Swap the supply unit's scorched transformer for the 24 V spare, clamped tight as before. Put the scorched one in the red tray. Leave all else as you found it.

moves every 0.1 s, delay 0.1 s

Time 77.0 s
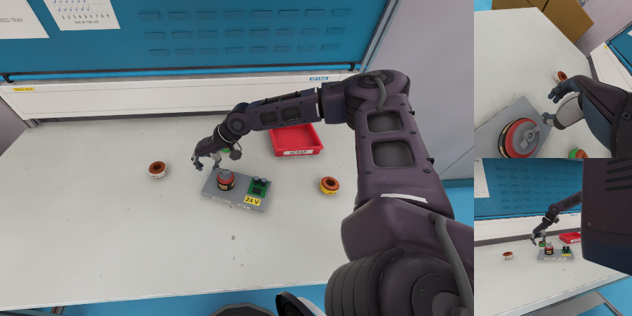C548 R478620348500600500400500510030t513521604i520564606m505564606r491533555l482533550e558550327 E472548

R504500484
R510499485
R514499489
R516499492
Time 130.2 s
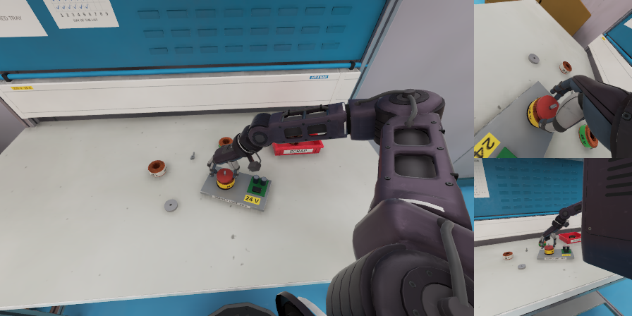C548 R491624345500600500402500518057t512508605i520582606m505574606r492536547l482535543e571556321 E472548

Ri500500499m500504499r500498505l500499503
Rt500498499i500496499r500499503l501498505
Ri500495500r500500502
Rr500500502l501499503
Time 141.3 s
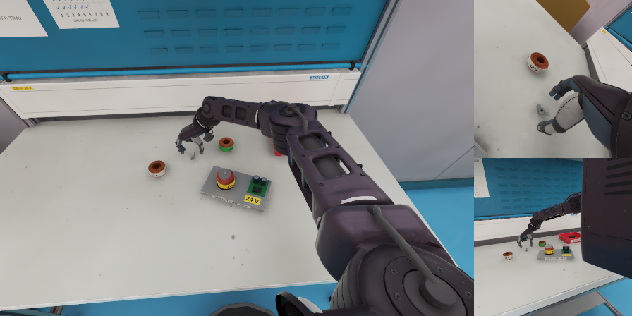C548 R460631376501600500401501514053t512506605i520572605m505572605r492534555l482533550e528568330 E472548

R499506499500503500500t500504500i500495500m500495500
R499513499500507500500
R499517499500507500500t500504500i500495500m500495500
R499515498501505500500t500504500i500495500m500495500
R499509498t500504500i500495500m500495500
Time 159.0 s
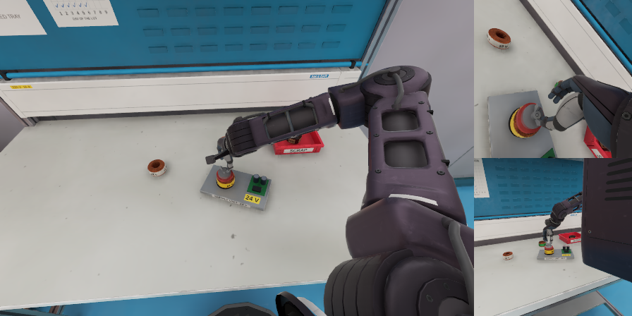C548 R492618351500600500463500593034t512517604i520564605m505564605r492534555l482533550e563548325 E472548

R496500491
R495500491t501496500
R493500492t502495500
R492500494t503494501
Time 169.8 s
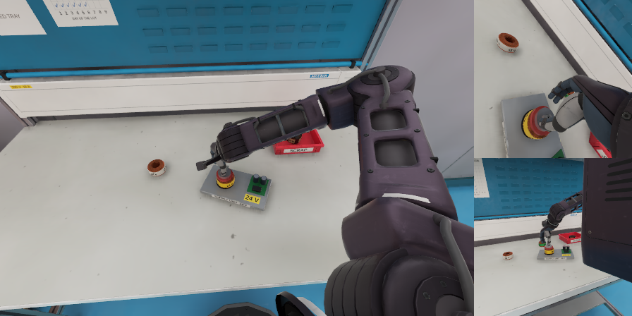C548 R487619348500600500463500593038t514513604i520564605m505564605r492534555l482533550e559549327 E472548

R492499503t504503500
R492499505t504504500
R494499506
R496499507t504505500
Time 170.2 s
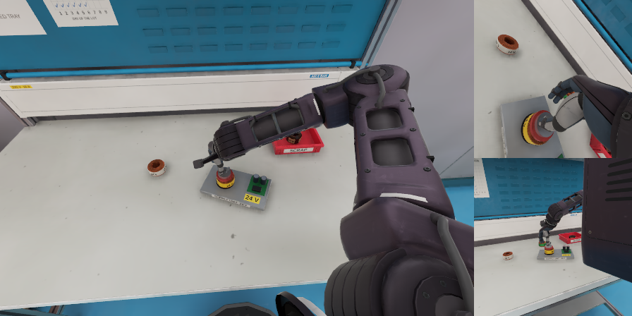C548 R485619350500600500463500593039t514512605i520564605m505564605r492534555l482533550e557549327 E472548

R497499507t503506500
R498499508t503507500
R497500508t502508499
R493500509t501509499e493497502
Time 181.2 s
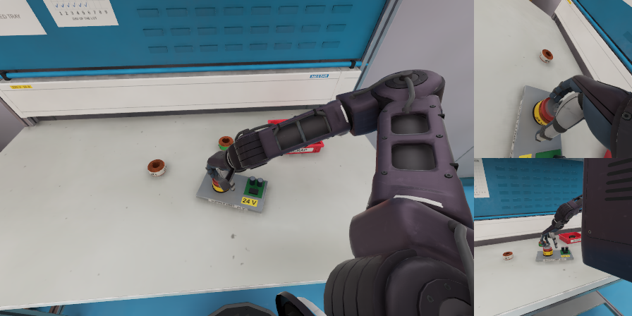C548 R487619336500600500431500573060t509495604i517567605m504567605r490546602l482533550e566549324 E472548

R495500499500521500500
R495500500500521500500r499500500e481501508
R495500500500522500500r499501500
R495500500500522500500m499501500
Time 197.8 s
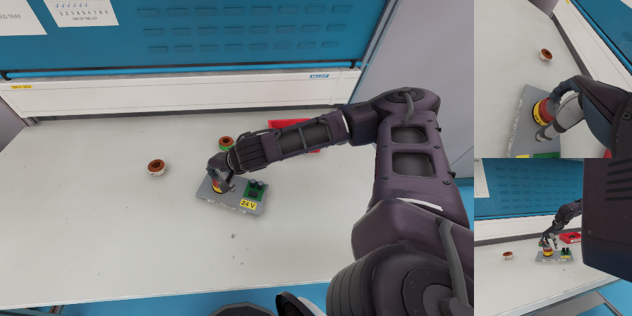C548 R488620336499600501428498570060t509495604i518567605m507568605r490547604l482533550e570555322 E472548

R500505497498511499500m493497500
R500506497498512499500
R500506497498510499500m493496499
Rm494496498
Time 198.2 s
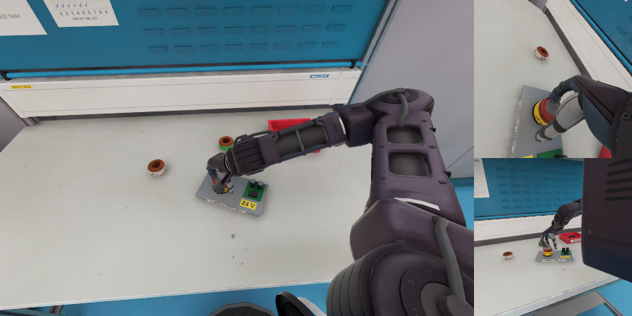C548 R487620336499600502437498577060t509495604i518567605m507568606r489549604l482533550e568557323 E472548

R501506498m494495497
Rm494494497
Rm494493498
Rm494493498
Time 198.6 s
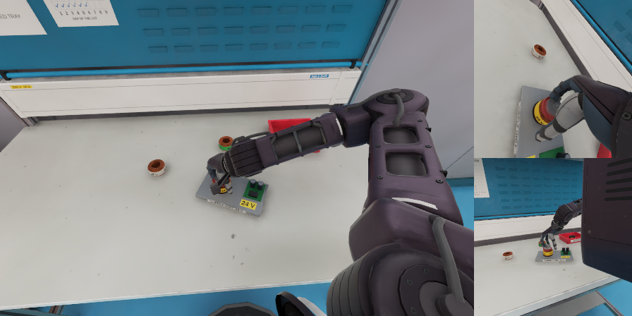C548 R487620336499600501438498579060t509495604i518567605m507568604r489548604l482533550e567557323 E472548

Rm494492499
R501505498499503499500m494492500
R501505497499507499500m494491500
R500505497498510499500m494491500
R499505497498513499500
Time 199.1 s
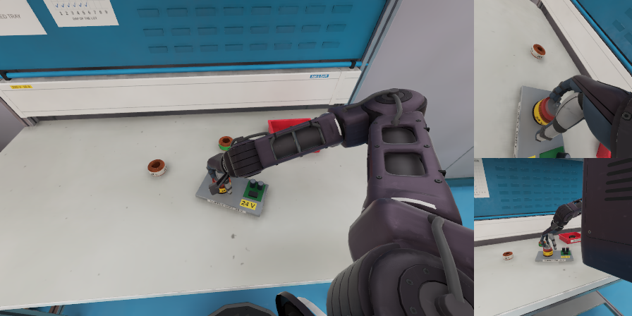C548 R487620336499600502442498581060t509495604i518567605m507568605r489548604l482533550e566557324 E472548

R499506497498514499500
R499506498498514499500m494492500
R499506498498513499500m494493500
R500506498498509499500m494494500
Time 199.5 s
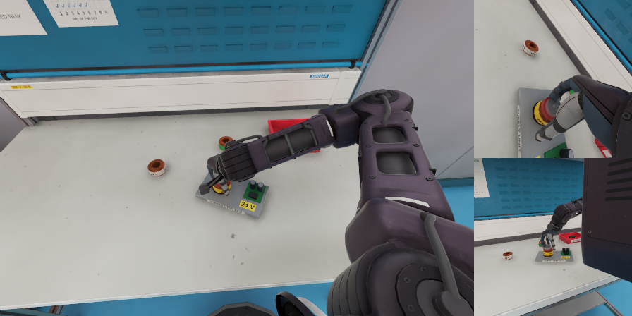C548 R486620336499600501455498589059t509495604i518566605m508566605r489548604l482533550e562558326 E472548

Rm494496499
Rm494497499
Rm494498499
Rm493498499
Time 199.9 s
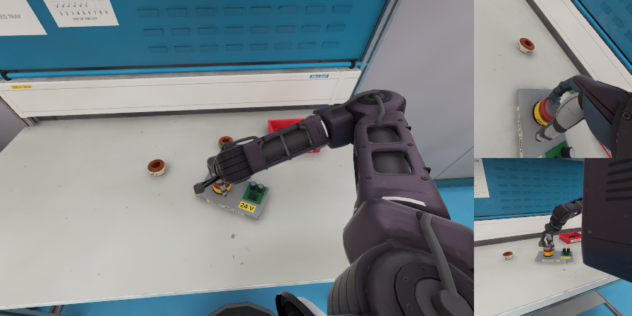C548 R486620336500600501459499591059t509495604i518566605m509567605r489548604l482533550e561559326 E472548

Rm493499500
hold
R500506499499505500500m493499500e494498502
R499506498499509500500m493500500e488496504
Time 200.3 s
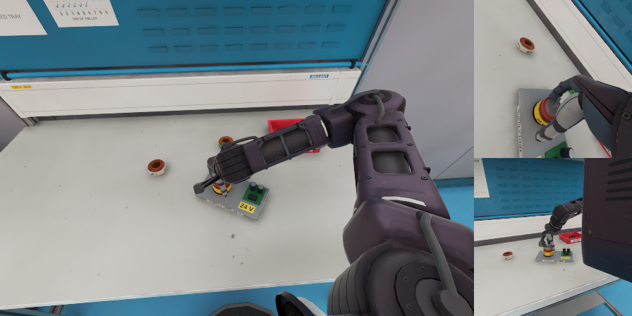C548 R486620336500600501459499591059t509495604i518567605m509567605r489548604l482533550e560558326 E472548

R498506498498512499500e484494506
R498506499498513499500e482493506
R498506499498514500500e481490506
R498507500499514500500m493498500
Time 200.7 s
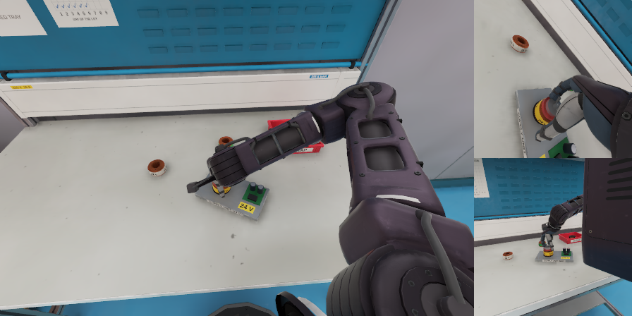C548 R485620336500600501472499596060t509495604i518567605m509568605r488550604l482533550e554554329 E472548

R499507500499511500500m493497500
R500507500498507499500m493496500
Re492494501
Rm493495499
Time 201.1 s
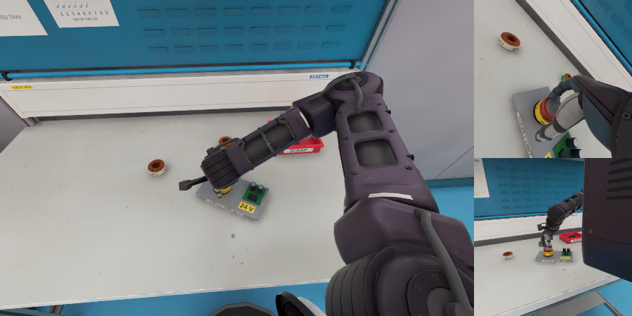C548 R485620336500600502482498598059t509495604i519567605m510568605r488551605l482533550e550551330 E472548

hold
R501507499498502500500m493494499
hold
R500507499m493494498
R499507498498506500500e491494502
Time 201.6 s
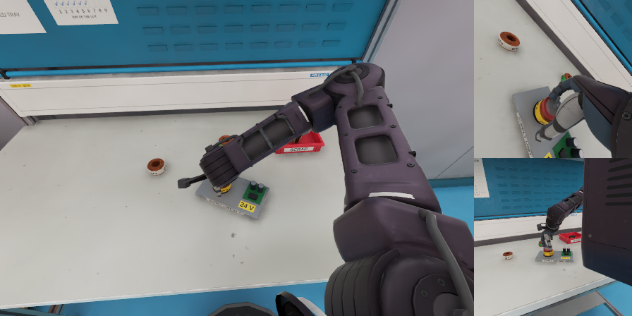C548 R485619336500600502483498598059t509495604i519566605m510568605r488551605l482533550e549549330 E472548

R498507498498510500500m493493498e483487503
R498506498498512500500e478485502
R498506499498512500500m493492498e480490501
Re489494501
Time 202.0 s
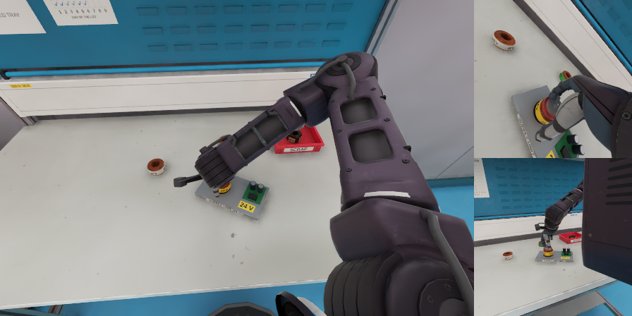C548 R484619336500600501492499600059t509495604i519566605m511568605r487554605l482533550e542543330 E472548

R500506499499505500500m493491498
Rm493488497
Rm494488498
Rm495496501r500495498
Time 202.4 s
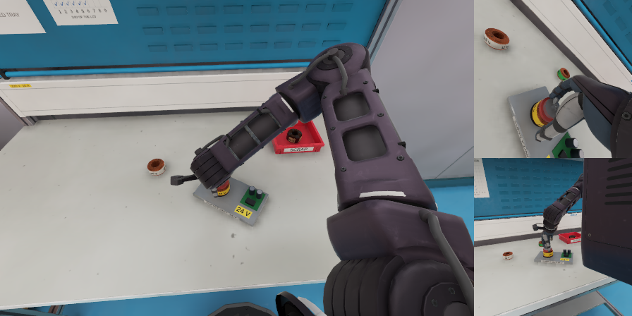C548 R484619335500600501498499600056t509495604i518567605m504560602r492541601l482533550e541542330 E472548

Rm494506504
Rm495514504
R499503497499502499500m499519504e494499500
R498504496499507499500m505519503e484493500
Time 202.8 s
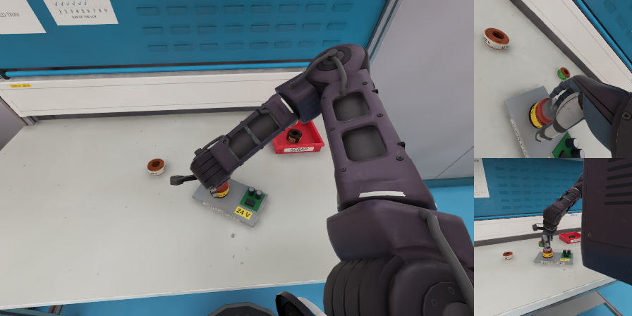C548 R484619335499600501498499600055t509495604i517567605m500559603r492542602l482533550e540542330 E472548

R496505496499511499500m506520503e477490500
R496505497499512499500m508519502e477491499
R496506498499512499500m509515501r501492497e480493499
R496506499499512500500m504508502r501490496e480495498
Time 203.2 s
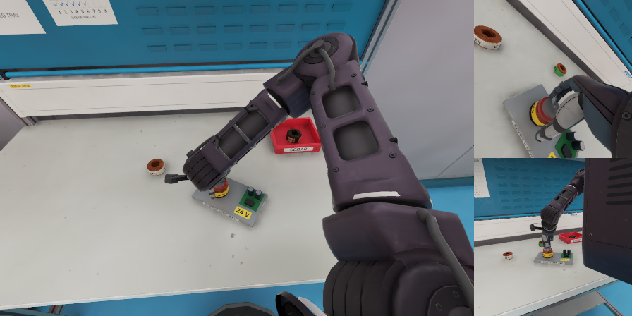C548 R483619335500600501512499599064t509495604i517568605m507577605r491544602l482533550e532537330 E472548

R498504499499509500500m497492501e485496498
R499503499500505500500m493488501r500498500e494499500
Rm495489500
hold
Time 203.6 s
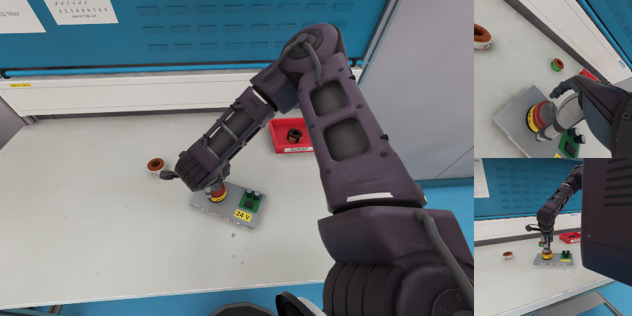C548 R483620335499600500522500598062t509495604i517568605m505572606r492535598l482533550e529536329 E472548

Rm499497499
hold
hold
R500495499e498492498
R499488499e496481495
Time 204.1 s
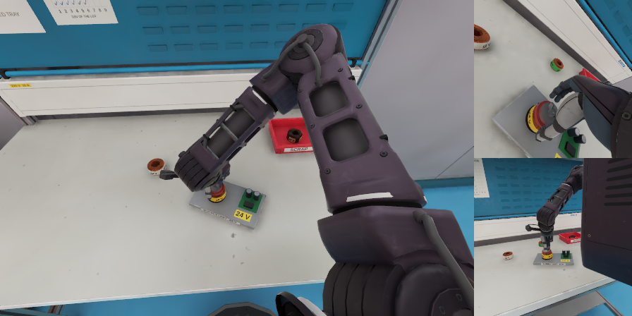C548 R483620335499600500522500597060t509495604i517568605m503567605r492535599l482533550e529535329 E472548

R499482499e492474491
R499482498e494473491
R500483499e498479492
R500486500500497499500
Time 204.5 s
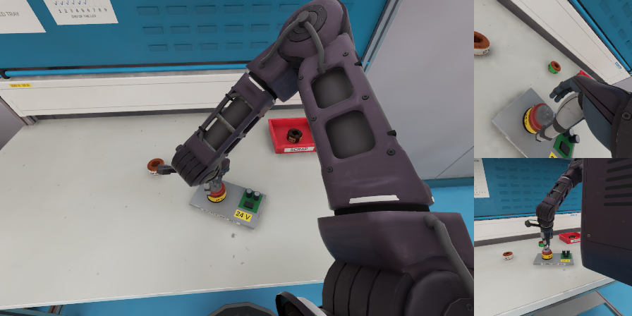C548 R483614335500600500522500597060t509495604i517568605m503567605r492536600l482533550e527525326 E472548

R500491499500481499500
R499496499500463500500e538503502
R500499499499453500500e556517504
R500500499500450500500e567529503
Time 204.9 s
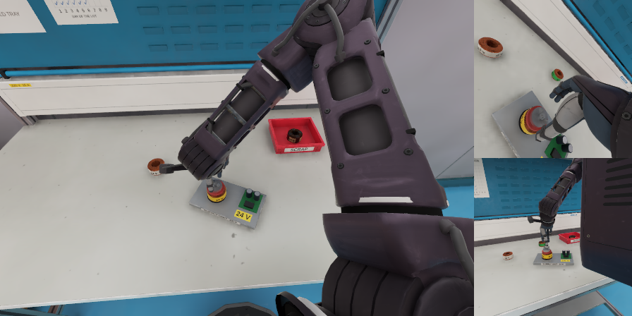C548 R483611335500600500490500599060t509495604i517568605m503567605r492536600l482533550e540526326 E472548

R500500499500450500500e566534498
R500500499501452501500e557532493
R500500497501466501500e538522493
R501500494501481501500
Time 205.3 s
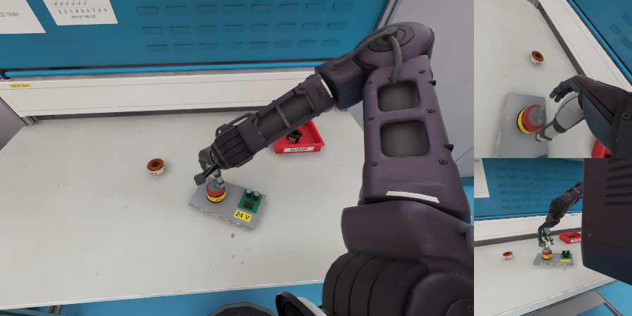C548 R483611334500600500431500572060t509495604i517568605m503567605r492536600l482533550e560537324 E472548

R502501491500488500500e515511496
R504502489499489500500e516513495
R505503488499488500500e517514495
R505503488500488500500e515512495
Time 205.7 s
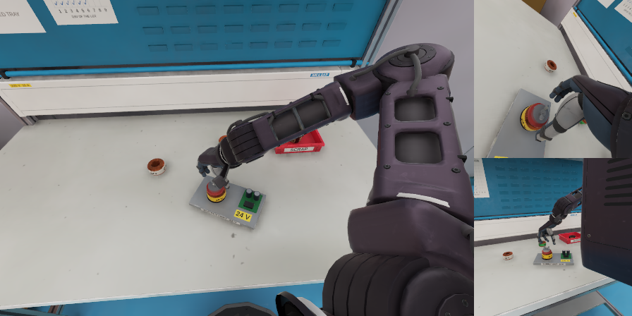C548 R484611331500600500419500558060t509495604i517568605m503567605r492536600l482533550e566541323 E472548

R503501490500489500500e511508496
R502501493500492500500e510507496
R501501496500496500500e505505498
R500501497e503505499
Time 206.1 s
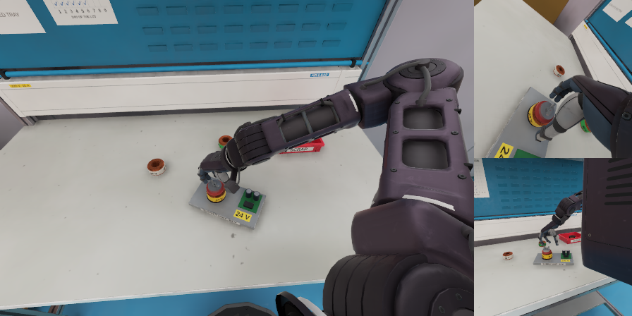C548 R486612328500600500411500547060t509495604i517568605m503567605r492536600l482533550e570544321 E472548

Re503505499
hold
hold
hold
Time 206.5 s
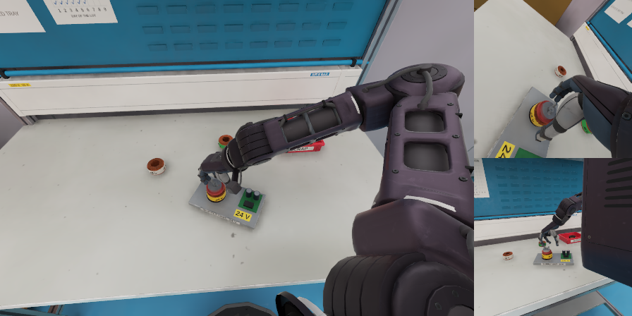C548 R486612327500600500411500546060t509495604i517568605m503567605r492536600l482533550e570545321 E472548

hold
Rr499506502
Rr498509502
Rr498509502
hold
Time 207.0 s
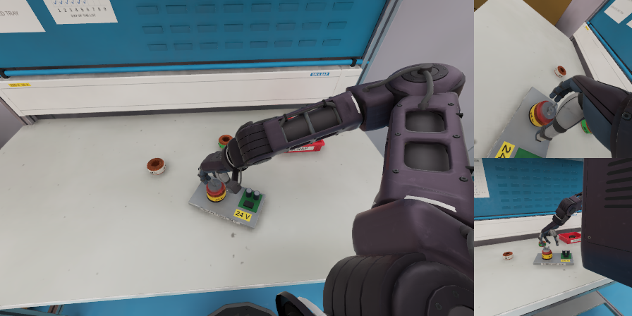C548 R486612327500600500411500546060t509495604i517568605m503567605r491542601l482533550e570545321 E472548

hold
Rr499501500
hold
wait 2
R501504500500494500500
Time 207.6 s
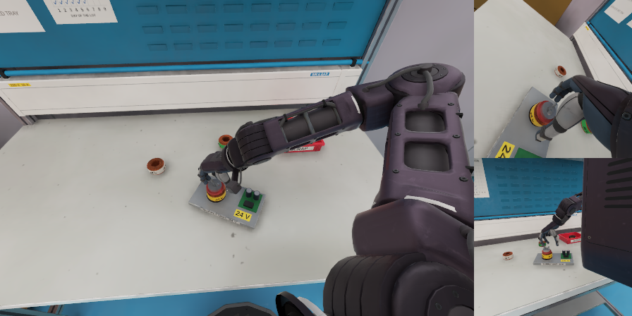C548 R486612327500600500411500546060t509495604i517568605m503567605r489546602l482533550e570545321 E472548

R502509500500490500500
R502513500500492500500e504510499
R500514499500498500500
R498510499500506500500
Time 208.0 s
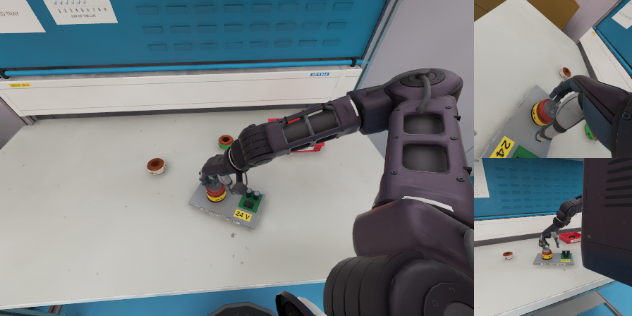C548 R487617328500600500407500538060t509495604i517568605m503567605r489546602l482533550e571549321 E472548

R497505498500512500500
R496501498500516500500
R496501498501517500500
R496501498501517500500
